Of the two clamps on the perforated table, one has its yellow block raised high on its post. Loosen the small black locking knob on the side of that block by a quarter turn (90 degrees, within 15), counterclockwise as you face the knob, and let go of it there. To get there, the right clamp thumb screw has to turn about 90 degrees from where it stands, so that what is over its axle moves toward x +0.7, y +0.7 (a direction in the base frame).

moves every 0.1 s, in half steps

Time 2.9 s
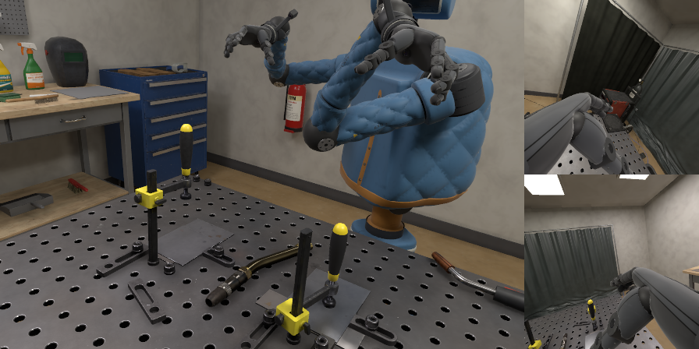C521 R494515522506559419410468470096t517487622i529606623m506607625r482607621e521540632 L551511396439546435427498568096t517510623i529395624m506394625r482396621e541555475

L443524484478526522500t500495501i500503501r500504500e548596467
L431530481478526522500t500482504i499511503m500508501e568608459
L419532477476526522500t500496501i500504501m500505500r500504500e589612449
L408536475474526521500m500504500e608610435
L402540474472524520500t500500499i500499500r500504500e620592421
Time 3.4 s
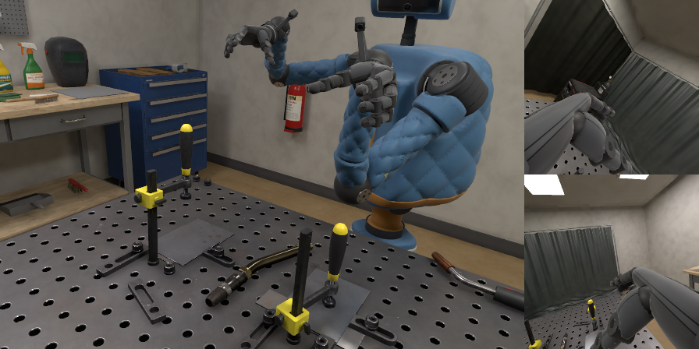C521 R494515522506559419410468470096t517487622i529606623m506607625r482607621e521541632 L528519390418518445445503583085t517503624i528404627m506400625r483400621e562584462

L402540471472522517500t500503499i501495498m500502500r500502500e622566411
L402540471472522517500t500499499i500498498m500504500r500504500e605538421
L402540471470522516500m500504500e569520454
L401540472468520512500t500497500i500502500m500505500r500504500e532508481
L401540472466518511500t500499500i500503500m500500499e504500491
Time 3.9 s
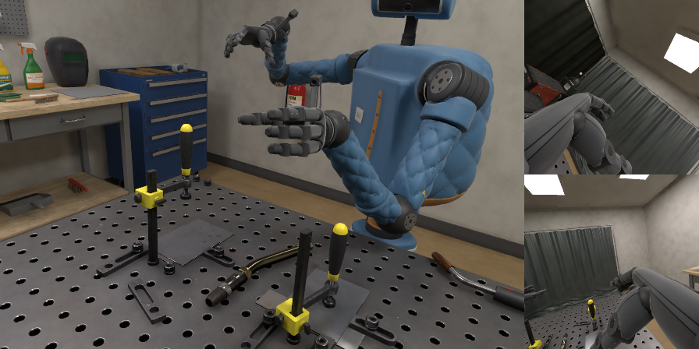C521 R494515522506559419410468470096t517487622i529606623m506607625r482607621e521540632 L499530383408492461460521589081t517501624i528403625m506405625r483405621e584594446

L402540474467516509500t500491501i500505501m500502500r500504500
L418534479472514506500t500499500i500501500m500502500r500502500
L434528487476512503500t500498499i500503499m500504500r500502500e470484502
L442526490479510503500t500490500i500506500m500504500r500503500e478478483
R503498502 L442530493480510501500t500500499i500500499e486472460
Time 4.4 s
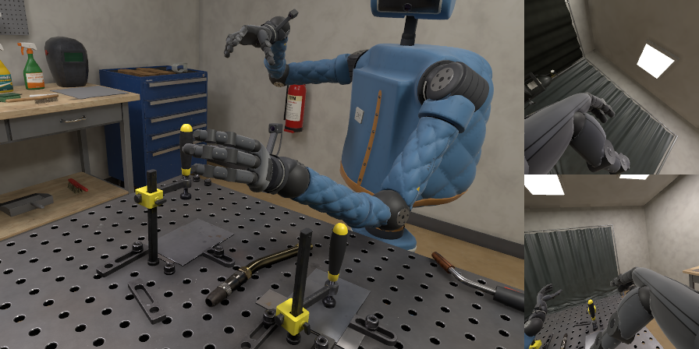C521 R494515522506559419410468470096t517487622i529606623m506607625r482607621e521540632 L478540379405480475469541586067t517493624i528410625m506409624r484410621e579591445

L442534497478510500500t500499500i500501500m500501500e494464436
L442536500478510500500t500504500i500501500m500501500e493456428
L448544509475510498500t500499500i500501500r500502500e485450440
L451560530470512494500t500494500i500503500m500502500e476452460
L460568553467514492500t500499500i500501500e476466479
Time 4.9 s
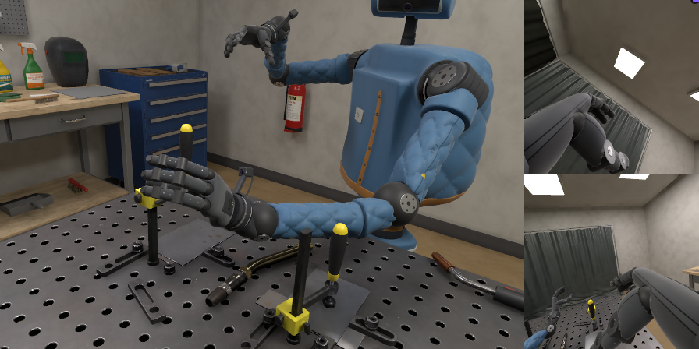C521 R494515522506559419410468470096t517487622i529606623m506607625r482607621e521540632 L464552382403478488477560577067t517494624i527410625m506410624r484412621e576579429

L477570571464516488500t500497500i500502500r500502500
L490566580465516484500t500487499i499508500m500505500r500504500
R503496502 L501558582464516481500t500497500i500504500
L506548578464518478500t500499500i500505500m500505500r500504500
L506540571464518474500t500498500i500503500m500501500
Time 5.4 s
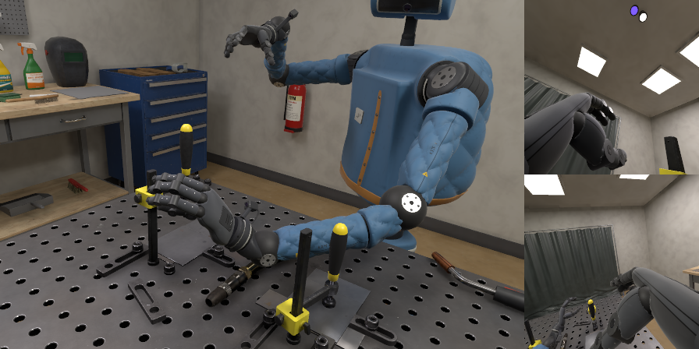C521 R495515522506559419410468470096t517487622i529606623m506607625r482607621e521541632 L461571403401493509499584554055t517487624i527417625m506416625r484416621e579580427

L505532561468518472500t501489499i500506500m500502500r500504500
L506526549473516472500t500499500i500502500m500504500
L506518538479512477500t500494500i500505500m500505500r500504500
L504510529485510483500t499504500i500501500m500501500r500501500
L503506521489508488500t500499500i500502500m500501500r500502500
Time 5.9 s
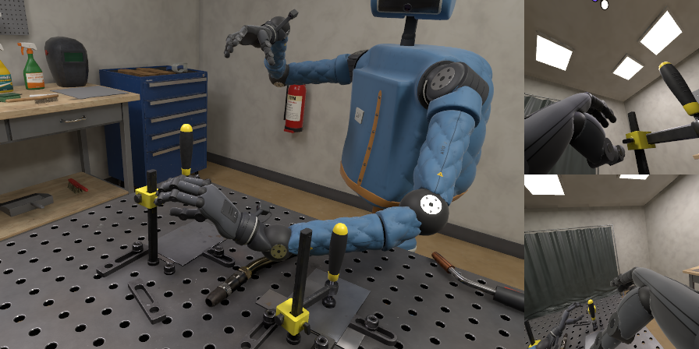C521 R494515522506559419410468470096t517487622i529606623m506607625r482607621e521541632 L462580416404520521526592530044t517482623i526423625m506420625r485421621e587579420

L504502512494504494500t500503500i500499500m500502500
L504498505498502496500m500502500
L502498504t500502500
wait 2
L503496502
hold
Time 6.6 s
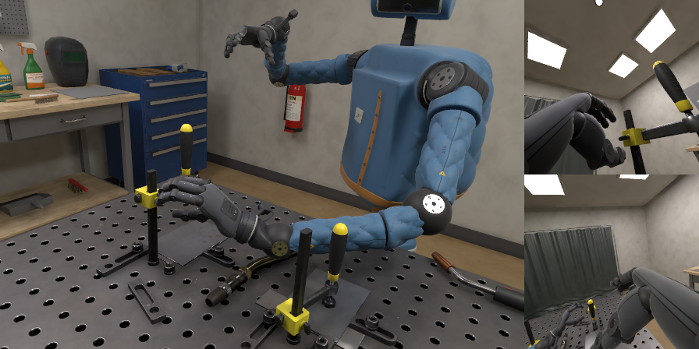C521 R494515522506559419410468470096t517487622i529606623m506607625r482607621e521541632 L462580417405523522529592528046t517484623i526422625m506422625r485422621e588578419

Le497508512
Le496518521
Le496520524
Le494518523
Le494516523
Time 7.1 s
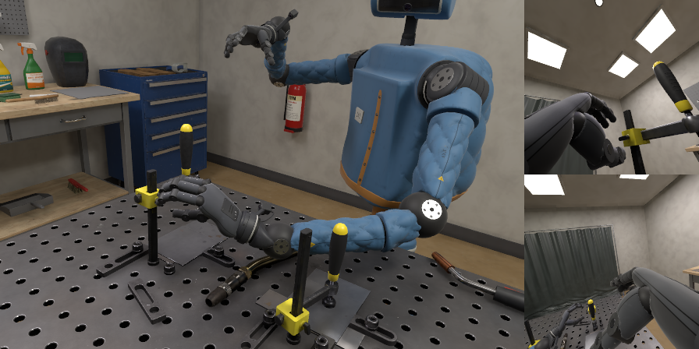C521 R494515522506559419410468470096t517487622i529606623m506607625r482607621e521540632 L462580418405523522529592528046t517484623i526422625m506422625r485422621e588582423

Le493516522
Le493516522
Le492514523
hold
hold
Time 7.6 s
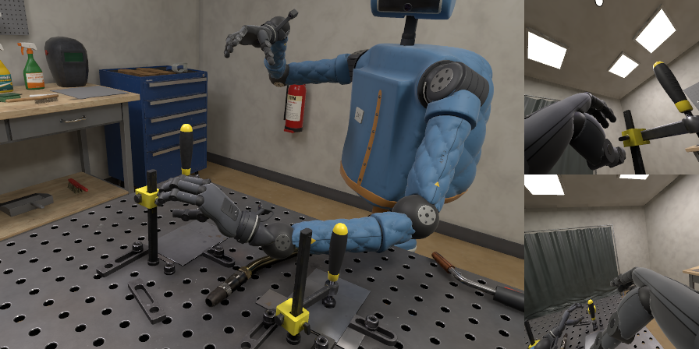C521 R494515522506559419410468470096t517487622i529606623m506607625r482607621e521540632 L462580418405523522529591528046t517484623i526422625m506422625r485422621e588586429

hold
L499500502498506506500t500496500i500505500m500504500r500504500
L495502504496512509500t500490500i499510500m500510500r501510500
L491502506497514512500t500488500i499512500m500512500r501512500
L491504506496516514500t500499500i500501500m500501500r501506500
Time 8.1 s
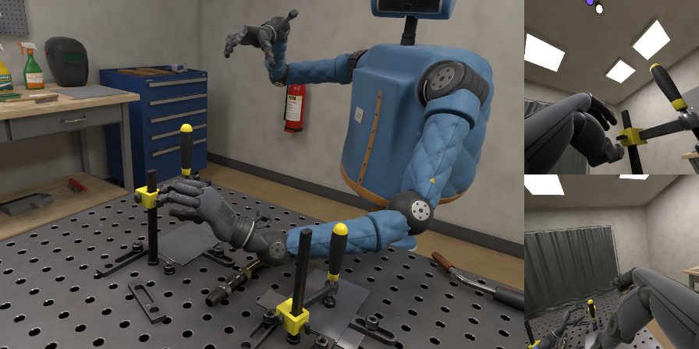C521 R494515522506559419410468470096t517487622i529606623m506607625r482607621e521540632 L461581418406519527526593525034t517479624i526429625m506428625r485428621e583583428

L490502508496516514500t501491498i500506498m500503499r500505500
L492498509495514511500t500500501i500503500m500503500r500502500
L493498510498508506500t500497500
L496496507499504502500i500499500m500500501
L496496507t501484496i499508498m500504499
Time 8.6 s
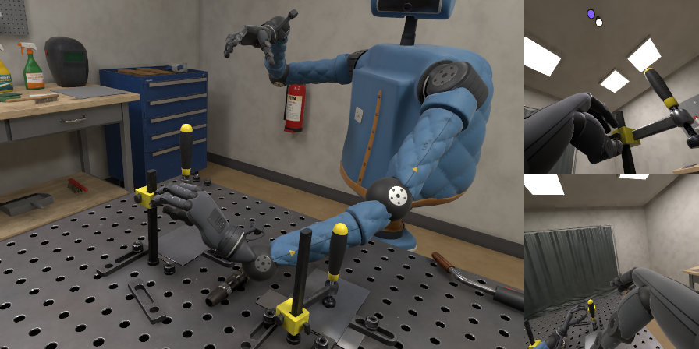C521 R494515522506559419410468470096t517487622i529606623m506607625r482607621e521540632 L458582420408511537519596519022t517473623i525435625m506434625r486435621e572577430

L497496505t500499500i500501500m500501500
Lt500495499i500503500m500503499
Lt499506502i500497501m500499500
hold
Lt500504501
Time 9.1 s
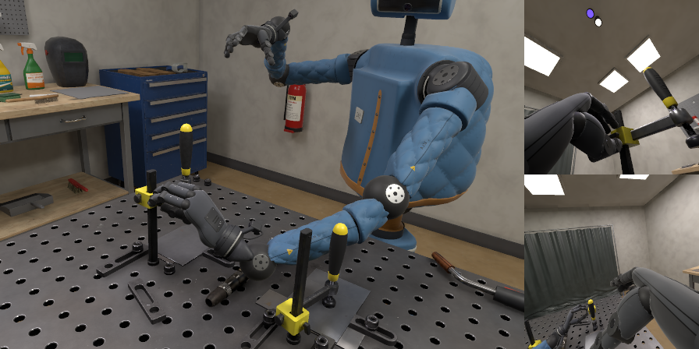C521 R494515522506559419410468470096t517487622i529606623m506607625r482607621e521540632 L457582421408511538519596519019t516471624i525436625m506435624r486435621e571576431

hold
hold
L506494502
L508492503
hold
hold
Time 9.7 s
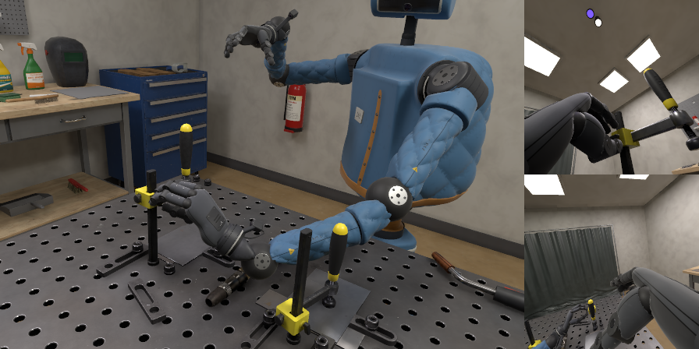C521 R495515522506559419410468470096t517487622i529606623m506607625r482607621e521540632 L458581421408511538519596519019t517471624i525436625m506435624r486435621e572577430

hold
L499496502
L498498503t500498500i500502500m500502500r500503500
L498498503t500496499i500501500m500501500
L501496503t501490498i500505499m500502500r500502500
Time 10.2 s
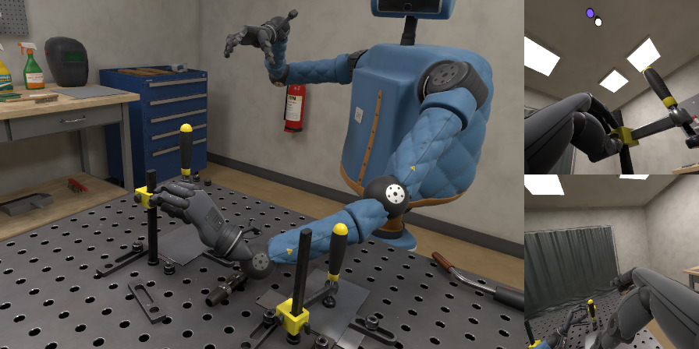C521 R494515522506559419410468470096t517487622i529606623m506607625r482607621e521540632 L457582421408511538519596519017t517470624i525437625m506436624r486437621e571576431

Lt500498500i500501500m500499500
L503496502t500494498i500504499m500502499r500504500
Lt502484494i499509497m500505498
Lt504471487i499516494m500509497
Lt504470486i499516493m500508497
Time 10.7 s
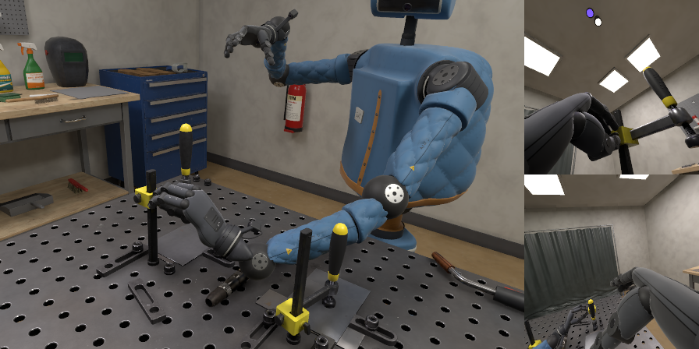C521 R494515522506559419410468470096t517487622i529606623m506607625r482607621e521540632 L457582421408511538519596519007t517464622i525440624m506440623r486441621e571576431

Lt504472487i499517493r500501500
Lt505470486i498519492m500507497r500502500
Lt507469484i499512495m500510496
Lt506474488i499508497m500508497
Lt506479491i500506498m500507498
Lt506474487i499509496m500509497
Lt507470484i499511495m500510496
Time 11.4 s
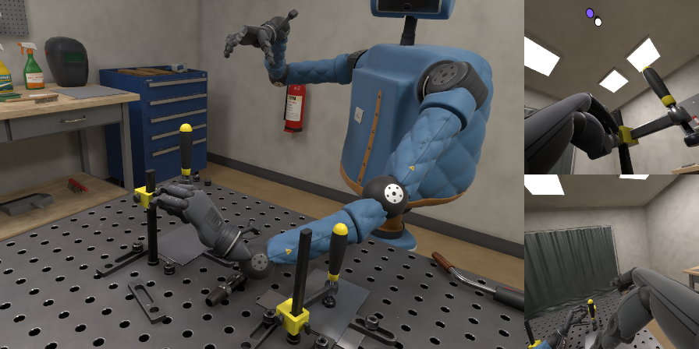C521 R494515522506559419410468470096t517487622i529606623m506607625r482607621e521540632 L457582421408511537519596519003t516462622i524446622m506440624r487443621e571576431

Lt507468483i499512494m500510495
Lt507466482i499514494m500512495r500501500
Lr500503500
L504492501502500501500
L504492501512500493500t508466482
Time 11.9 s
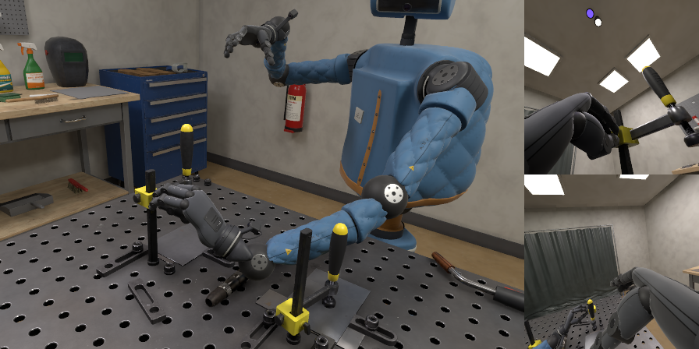C521 R494515522506559419410468470096t517487622i529606623m506607625r482607621e521540632 L457582421408511538519596520002t515462622i524447622m506440624r487445621e570576431

L504490501524500485500
L504490501530500479500
L504492501532500481500t510465482i499511495m500513494
L504492501532500481500
L503492499530500479500m500515493
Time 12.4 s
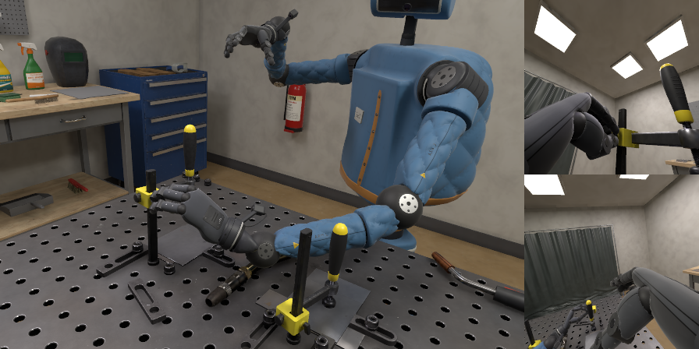C521 R494515522506559419410468470096t517487622i529606623m506607625r482607621e521540632 L457582421410515541533585541003t513462622i524448622m506439625r487446621e579581428

L503492499530498479500
L503494499532498481500
L504494501532500481500t512465481
L504494501530500479500
L503494499530500479500
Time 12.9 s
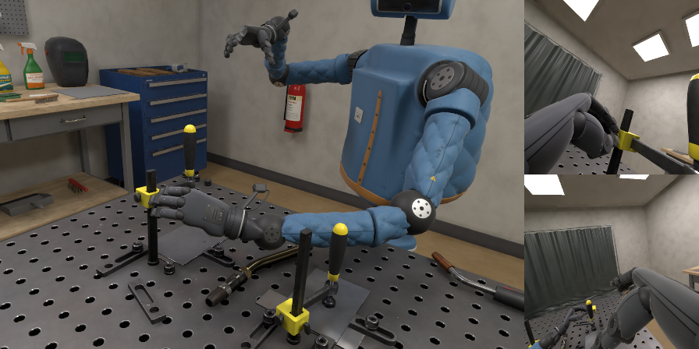C521 R494515522506559419410468470096t517487622i529606623m506607625r482607621e521540632 L457581421413519546547562563002t514462622i524447623m506439624r487446621e585582426

L503494499530500479500
L502494501530500479500t510467482i499514494
L503496499529500481500
L503496499529500481500t509469483i499516493m500514493
L502496501530500479500i499518492
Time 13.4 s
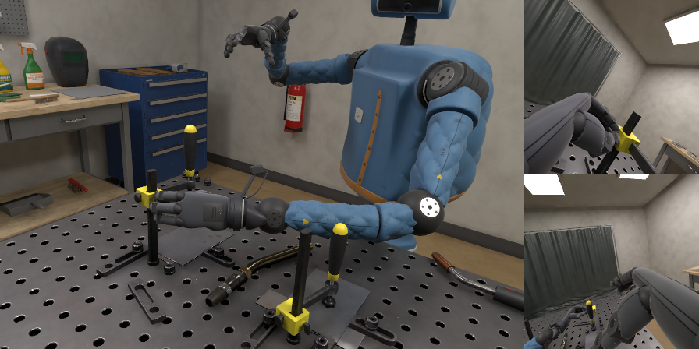C521 R494515522506559419410468470096t517487622i529606623m506607625r482607621e521540632 L456581421417521552556531577001t518460622i524443624m506441624r487446621e586580422

L502496501530500479500
L502496501529500481500
L502496501518500488500t505470484i498519491
L503496502
hold
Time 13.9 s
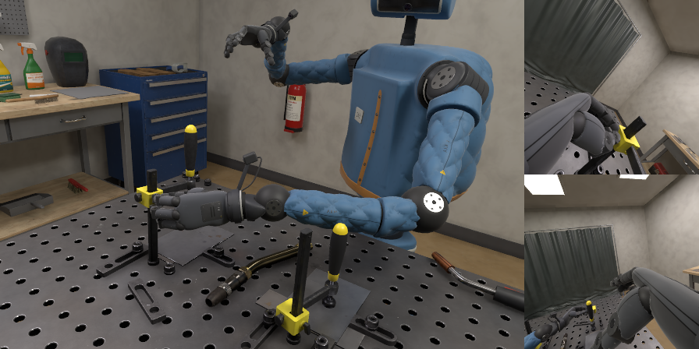C521 R494515522506559419410468470096t517487622i529606623m506607625r482607621e521540632 L456581420420521557559504581000t519459622i524443624m506442624r487446621e586577419

hold
Lt504476488i499516493m500509495
Lt501490496i499506497m500504498
Lt500501500i500499500m500499500
Lt500501500i500499500m500499500r500498500
Lt500502500i500499500m500499500r500497500
Lt500502500i500498500m500498500r500497500
Lt500502500i500498500r500497500
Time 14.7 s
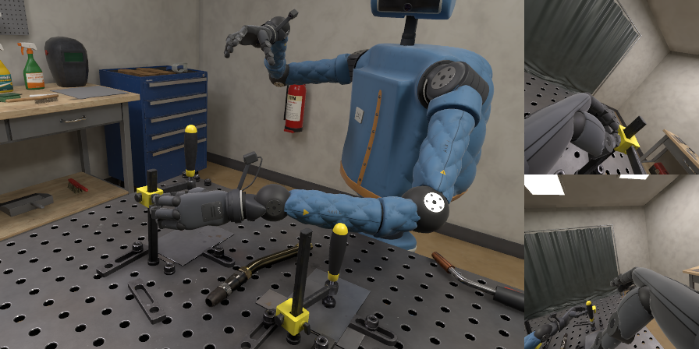C521 R494515522506559419410468470096t517487622i529606623m506607625r482607621e521540632 L456581420420522557559504581006t519462622i525440624m506440624r487444621e586577419

L510496499t499507501i500495500m500495500r499492500
L519494496t499506501i500497500m500497500r499493500
L531490497t499508501i500495500m500494500r499492500
L542490502i500498500m500498500r500497500e536502486
L549490509t499507500i500495500m500496500r500495500e544508488
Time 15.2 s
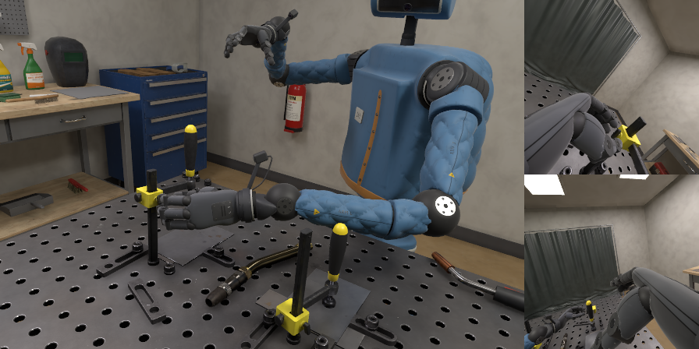C521 R494515522506559419410468470096t517487622i529606623m506607625r482607621e521540632 L463580420420522556558504581021t518471623i525434624m506433624r486434621e592577417

L556488513t499504500i500498500m500499500r500498500e548514496
L558490514t500507500i500495500m500495500r499494500e550516497
L559490513t500503500i500498500m500498500r500498500e550512497
L557492512t500506500i501494500m500494500r499494500
L554492512t500502500i500498500m500498500r500498500
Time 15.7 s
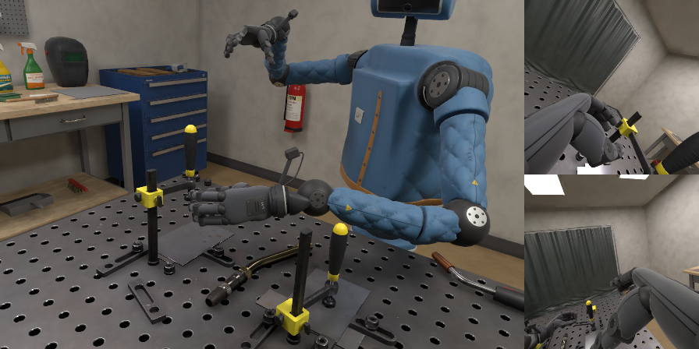C521 R494515522506559419410468470096t517487622i529606623m506607625r482607621e521541632 L476578422420522556558504581031t517477623i526429625m506430624r485429621e607581416

L544496510t500506500i501494500m500494500r499494500
L530496506
L517496504
hold
hold
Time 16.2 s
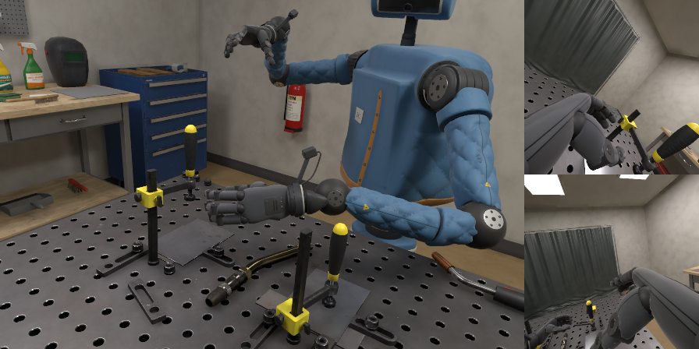C521 R494515522506559419410468470096t517487622i529606623m506607625r482607621e521541632 L485578424420522556558504581044t517483623i526423625m506423624r485423621e614582416

hold
L502496501
hold
hold
hold
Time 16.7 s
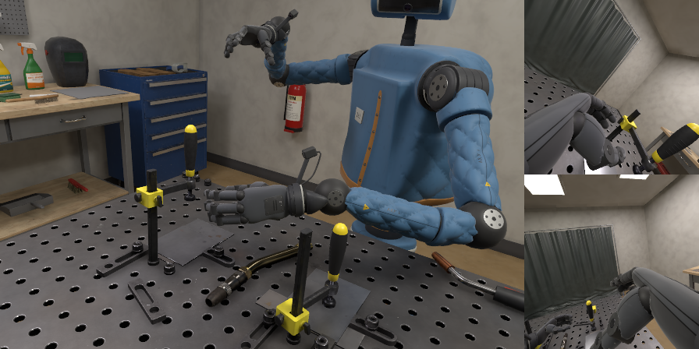C521 R495515522506559419410468470096t517487622i529606623m506607625r482607621e521541632 L485578424420522557559504581044t517483623i526423625m506423624r485423621e614582416

hold
hold
hold
hold
hold
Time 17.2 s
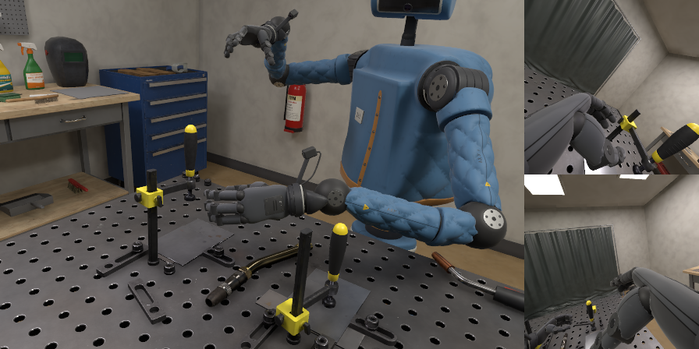C521 R495515522506559419410468470096t517487622i529606623m506607625r482607621e521541632 L485578424420522557559504581044t517483623i526423625m506423624r485423621e614582416

done
